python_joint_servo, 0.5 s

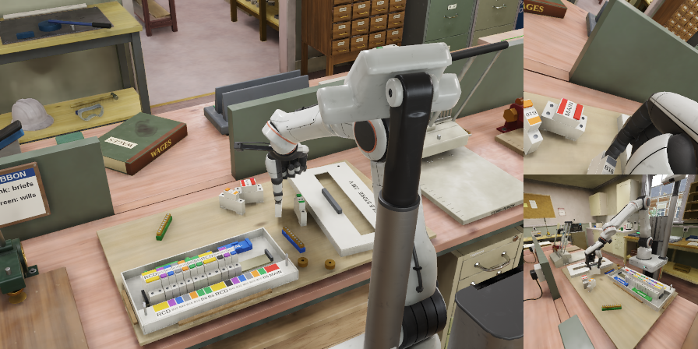R joints -1 10 110 -45 37 48, 662 -40 117, 0 0 -100, 86 -51 0, 22, tips 21 36 176, 22 97 178, 9 62 100, -14 57 89, -30 56 80. Torso joints 424. Base. Camera -524 566 1009, 77 -36 -53, -44 -90 -3
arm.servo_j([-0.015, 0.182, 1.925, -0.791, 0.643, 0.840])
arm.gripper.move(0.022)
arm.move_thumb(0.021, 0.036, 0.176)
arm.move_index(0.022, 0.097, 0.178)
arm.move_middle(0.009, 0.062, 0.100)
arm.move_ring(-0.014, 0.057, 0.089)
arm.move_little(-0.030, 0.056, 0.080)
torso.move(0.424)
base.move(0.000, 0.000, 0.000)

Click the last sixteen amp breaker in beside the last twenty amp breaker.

arm.servo_j([-0.147, -0.084, 2.055, -0.637, 0.728, 0.553])
arm.gripper.move(0.007)
arm.move_thumb(0.022, 0.051, 0.173)
arm.move_index(0.024, 0.083, 0.175)
arm.move_middle(0.009, 0.062, 0.092)
arm.move_ring(-0.014, 0.058, 0.082)
arm.move_little(-0.030, 0.058, 0.075)
